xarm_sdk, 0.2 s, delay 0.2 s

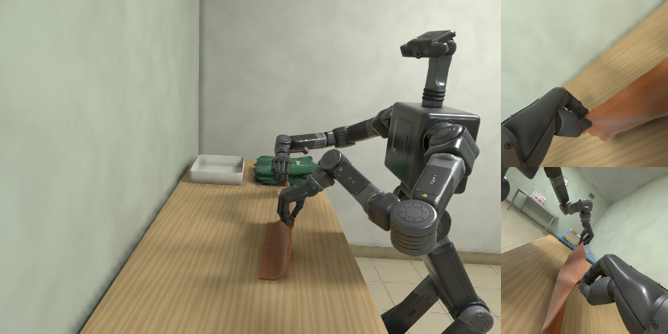R 430 -197 187, 3 53 -85, 4 85 53, 0, tips 16 48 121, 16 60 125, 4 56 124, -12 53 122, -28 55 109. L 438 181 200, 9 0 -100, -100 1 -9, 0, tips 15 -40 125, 21 -52 126, 6 -49 126, -13 -47 121, -28 -49 109. Base. Camera 535 1233 678, 2 -96 -29, -100 -4 5
right.set_servo_cartesian([430.1, -196.7, 186.6, 148.1, 0.1, 177.3])
right.set_gripper_position(0)
right.move_thumb(16.2, 48.1, 120.6)
right.move_index(16.3, 59.6, 125.1)
right.move_middle(4.2, 55.5, 124.1)
right.move_ring(-12.3, 53.2, 121.6)
right.move_little(-27.6, 54.6, 109.5)
left.set_servo_cartesian([437.7, 181.1, 199.8, -174.7, 0.2, -90.4])
left.set_gripper_position(0)
left.move_thumb(15.3, -40.0, 124.9)
left.move_index(21.2, -52.2, 126.2)
left.move_middle(5.6, -49.1, 126.0)
left.move_ring(-12.6, -46.7, 121.3)
left.move_little(-28.0, -48.5, 109.5)
base.move(0.0, 0.0, 0.0)

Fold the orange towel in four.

right.set_servo_cartesian([394.6, -196.5, 155.7, 148.4, 0.0, 177.6])
right.move_thumb(20.2, 73.8, 105.5)
right.move_index(19.4, 38.0, 116.1)
right.move_middle(4.1, 48.7, 120.1)
right.move_ring(-12.3, 53.1, 121.7)
right.move_little(-27.6, 54.5, 109.5)
left.set_servo_cartesian([402.7, 181.1, 168.9, -175.6, 0.2, -90.4])
left.move_thumb(20.9, -80.3, 101.4)
left.move_index(18.8, -27.8, 114.1)
left.move_middle(4.8, -36.0, 118.5)
left.move_ring(-12.5, -46.5, 121.2)
left.move_little(-27.9, -49.0, 109.5)
base.move(0.0, 0.1, 0.0)
